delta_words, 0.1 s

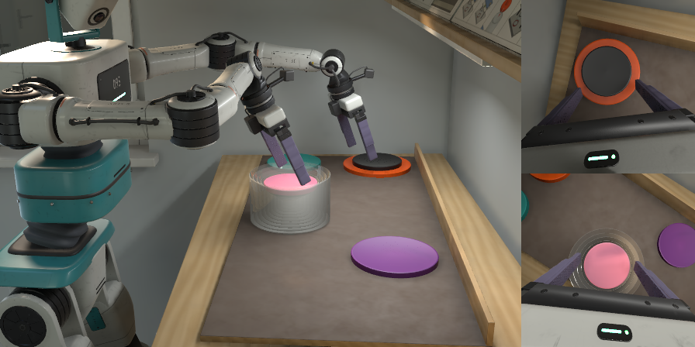R 59 470 1430, 39 91 13, 33 0 -94, 128. L 267 530 1785, 33 94 9, 28 0 -96, 128. Base. Camera 603, -1 32 95, 100 2 0

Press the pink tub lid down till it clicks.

R up 1 near 1 tipnear 2 tipleft 5 close 40 B500500500
